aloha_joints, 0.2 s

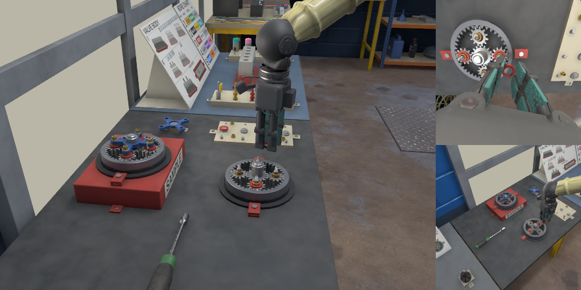R joints 147 47 25 119 -64 -61 48, 635 -319 93, 1 0 -100, -8 -100 0, 24. Torso joints 561. Base. Camera 456 475 509, 32 -82 -47, -93 -36 0
[2.568, 0.812, 0.437, 2.068, -1.115, -1.060, 0.842, 0.21, 0.561, 0.000, 0.000, 0.000]

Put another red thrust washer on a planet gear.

[2.574, 0.785, 0.478, 2.135, -1.103, -1.054, 0.831, 0.00, 0.560, 0.000, 0.000, 0.000]
